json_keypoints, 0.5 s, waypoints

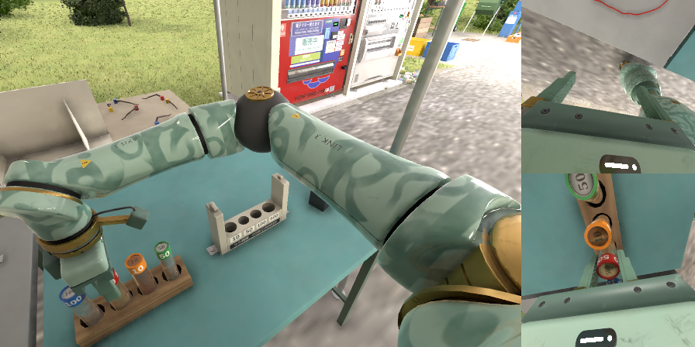R 503 -20 92, 0 1 -100, -99 15 0, 32. L 338 460 323, 0 0 -100, 0 -100 0, 110. Base. Head -44 38. Camera 166 -60 499, 57 -55 -61, -69 -72 0
{"right": {"points": [503.0, -20.7, 211.9, 528.5, -23.4, 91.7, 476.7, -15.7, 92.0]}, "left": {"points": [337.6, 459.7, 443.0, 337.5, 394.8, 323.0, 337.6, 524.8, 323.0]}, "base": [0.0, 0.0, 0.000], "head": [-0.762, 0.656]}

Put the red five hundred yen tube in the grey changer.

{"right": {"points": [520.6, -34.0, 260.2, 543.9, -36.1, 140.2, 497.1, -29.1, 140.3]}, "left": {"points": [337.6, 459.9, 443.0, 337.5, 394.9, 323.0, 337.6, 524.9, 323.0]}, "base": [0.1, 0.1, 0.000], "head": [-0.761, 0.656]}
